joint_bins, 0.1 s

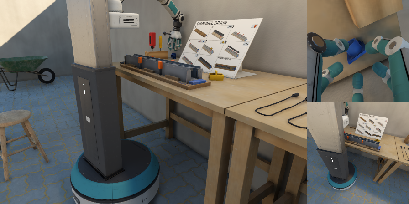R joints -9 73 46 13 60 0, 771 168 940, -1 20 -98, 100 4 0, 50, tips 0 -35 146, 29 -9 147, 19 26 147, -19 26 147, -31 -10 146. Torso joints 823. Base. Camera -621 -1051 1100, 64 69 -34, 73 -69 -1

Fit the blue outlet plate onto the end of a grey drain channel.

128 133 125 128 126 128 82 128 128 128 128 128 128 128 128 128 128 128 128 128 128 128 128 128 128 128
